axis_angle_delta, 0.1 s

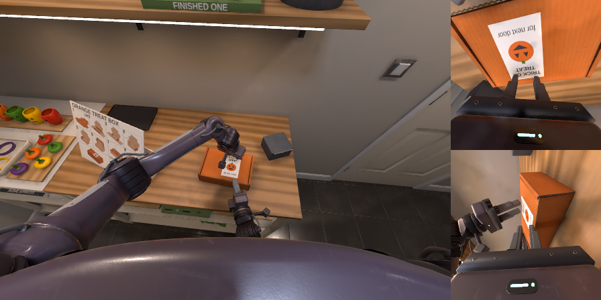R 408 -41 99, 96 16 -24, -24 -4 -97, 13. L 552 -40 95, 27 -14 -95, 47 88 0, 32. Base. Head 0 56. Camera 128 0 771, 56 0 -83, 0 -100 0

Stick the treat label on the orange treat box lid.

right position: -2.0 -2.8 1.0; rotation: 0.19 -0.97 -0.17 0.2; gripper: 4.0
left position: -1.8 0.3 -0.2; rotation: -0.63 -0.06 -0.78 0.1
base: 0.0 0.0 0.0
head: 0.1 0.0
